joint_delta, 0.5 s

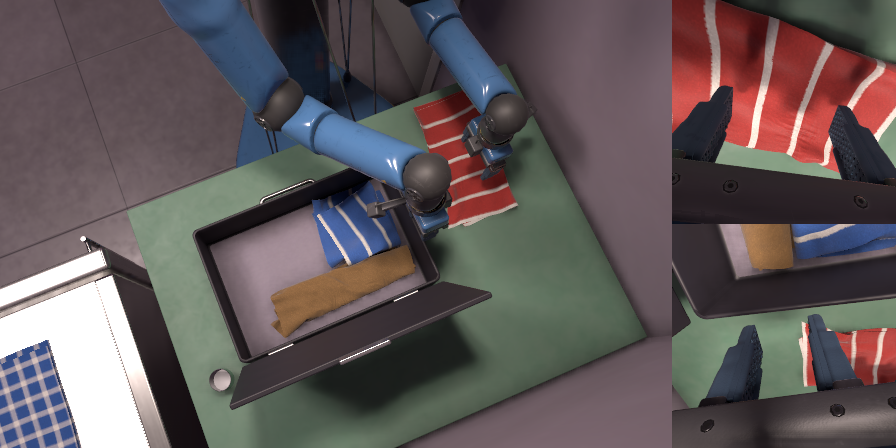R joints -33 19 98 -2 -109 -59, 486 45 180, 13 6 -99, -99 -2 -13, 41. L joints 6 -10 110 1 -100 -94, 372 243 54, 0 -1 -100, 100 3 0, 83. Torso joints 738. Base. Camera 674 -210 1339, -21 8 -97, 37 93 0

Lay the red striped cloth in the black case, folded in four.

R446562378529539567507 L544592431526466456476 B500500500
